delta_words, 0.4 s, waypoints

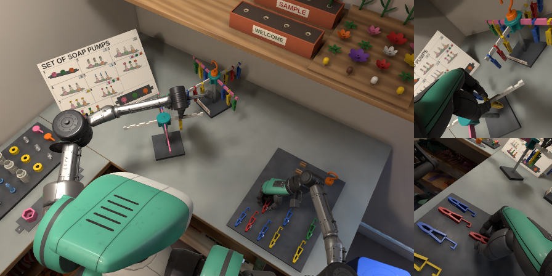R 208 1157 519, -13 97 -22, -87 -1 49, 10, tips 15 29 124, 15 64 126, 6 44 74, -10 40 66, -21 39 59. L -107 991 814, -3 100 -2, 25 -2 -97, 1, tips 15 -35 124, 16 -56 126, 7 -45 63, -10 -43 55, -22 -42 50. Base. Camera 1181, 0 82 58, 100 0 0

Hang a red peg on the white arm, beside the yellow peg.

R right 0 close 7t500505500i500494500m500500500r500500499l500500500 L right 1 down 1 near 3 tipaway 0 close 1t501489497i502512496m500500500r500500500l501501500 B500500500
